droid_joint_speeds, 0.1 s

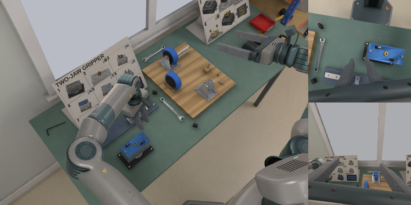R joints 83 78 -29 144 74 -81 -111, 500 -342 516, 94 17 -30, 10 -97 -24, 128. L joints 98 11 -105 80 -64 80 -98, 594 -23 133, -25 -9 -97, -32 95 0, 33. Torso joints 657. Base. Camera 173 350 1212, 37 -38 -85, -66 -75 4

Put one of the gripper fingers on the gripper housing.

[-0.02, 0.02, 0.00, 0.02, -0.01, 0.02, 0.01, 0.00, -0.01, 0.18, -0.09, 0.15, 0.11, -0.51, 1.08, 0.74, 0.007, 0.000, 0.000, 0.00]
